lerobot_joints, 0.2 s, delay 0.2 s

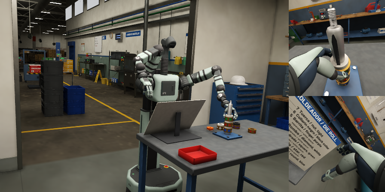R joints 161 -16 -66 129 -59 -17 -21, 385 -351 295, 0 0 -100, 100 0 0, 81, tips 13 -10 103, 18 89 104, 3 90 105, -11 90 102. L joints 131 40 22 108 9 21 9, 599 224 137, 32 -55 -77, -87 -50 0, 52, tips 12 -7 105, 20 -71 105, 5 -71 105, -8 -34 51. Torso joints 678. Base. Camera 1774 -1180 546, -85 50 -16, 49 87 5
{"right_j1.pos": 160.9, "right_j2.pos": -16.1, "right_j3.pos": -66.1, "right_j4.pos": 129.1, "right_j5.pos": -59.2, "right_j6.pos": -17.0, "right_j7.pos": -20.8, "right_grip.pos": 100, "right_thumb_x.pos": 12.5, "right_thumb_y.pos": -10.3, "right_thumb_z.pos": 103.3, "right_index_x.pos": 17.8, "right_index_y.pos": 89.0, "right_index_z.pos": 104.3, "right_middle_x.pos": 3.3, "right_middle_y.pos": 89.6, "right_middle_z.pos": 105.3, "right_ring_x.pos": -10.5, "right_ring_y.pos": 89.9, "right_ring_z.pos": 102.2, "left_j1.pos": 130.7, "left_j2.pos": 40.4, "left_j3.pos": 22.2, "left_j4.pos": 107.8, "left_j5.pos": 9.5, "left_j6.pos": 20.6, "left_j7.pos": 9.1, "left_grip.pos": 64, "left_thumb_x.pos": 12.2, "left_thumb_y.pos": -6.7, "left_thumb_z.pos": 104.7, "left_index_x.pos": 20.0, "left_index_y.pos": -71.0, "left_index_z.pos": 105.5, "left_middle_x.pos": 4.8, "left_middle_y.pos": -71.4, "left_middle_z.pos": 105.1, "left_ring_x.pos": -8.1, "left_ring_y.pos": -33.9, "left_ring_z.pos": 51.4, "t1.pos": 678.4, "forward.pos": 0.0, "left.pos": 0.0, "turn_left.pos": 0.0}

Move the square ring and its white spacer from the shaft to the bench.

{"right_j1.pos": 161.0, "right_j2.pos": -16.1, "right_j3.pos": -66.2, "right_j4.pos": 129.3, "right_j5.pos": -59.3, "right_j6.pos": -17.1, "right_j7.pos": -20.9, "right_grip.pos": 100, "right_thumb_x.pos": 12.5, "right_thumb_y.pos": -10.3, "right_thumb_z.pos": 103.3, "right_index_x.pos": 17.8, "right_index_y.pos": 89.0, "right_index_z.pos": 104.3, "right_middle_x.pos": 3.3, "right_middle_y.pos": 89.6, "right_middle_z.pos": 105.3, "right_ring_x.pos": -10.6, "right_ring_y.pos": 89.9, "right_ring_z.pos": 102.2, "left_j1.pos": 140.4, "left_j2.pos": 40.5, "left_j3.pos": 22.6, "left_j4.pos": 109.4, "left_j5.pos": 15.7, "left_j6.pos": 14.8, "left_j7.pos": 12.6, "left_grip.pos": 46, "left_thumb_x.pos": 14.9, "left_thumb_y.pos": -38.9, "left_thumb_z.pos": 98.5, "left_index_x.pos": 18.9, "left_index_y.pos": -56.3, "left_index_z.pos": 103.5, "left_middle_x.pos": 5.0, "left_middle_y.pos": -54.6, "left_middle_z.pos": 101.1, "left_ring_x.pos": -8.1, "left_ring_y.pos": -33.9, "left_ring_z.pos": 48.8, "t1.pos": 678.7, "forward.pos": -0.1, "left.pos": 0.1, "turn_left.pos": 0.0}
